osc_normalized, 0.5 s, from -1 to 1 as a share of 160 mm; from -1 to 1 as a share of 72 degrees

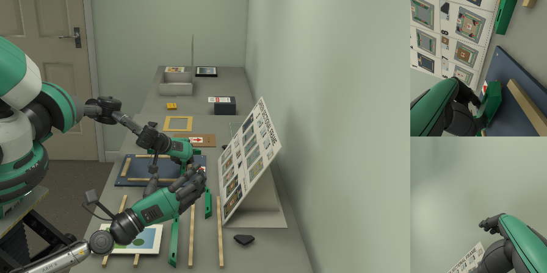R 566 -88 277, 10 98 17, 91 -16 38, 96, tips 15 -12 123, 21 106 124, 4 106 125, -13 107 122, -28 104 102. L 450 405 42, -11 66 -74, -97 -22 -5, 3, tips 16 -33 124, 17 -59 125, 6 -45 63, -10 -43 56, -22 -42 51. Base. Camera 815 -914 760, -20 89 -41, 98 22 2

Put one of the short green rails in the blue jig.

[0.000, 0.000, 0.000, 0.000, 0.000, 0.000, -1.00, 0.000, 0.000, 0.000, 0.000, 0.000, 0.000, 0.000, 0.000, 0.000, 0.000, 0.000, 0.000, 0.000, 0.000, 0.000, 0.012, 0.021, -0.049, 0.025, 0.000, 0.014, 1.00, 0.000, 0.000, 0.000, 0.000, 0.000, 0.000, 0.000, 0.000, 0.000, 0.000, 0.000, 0.000, 0.000, 0.000, 0.000, 0.000, 0.000, 0.000]
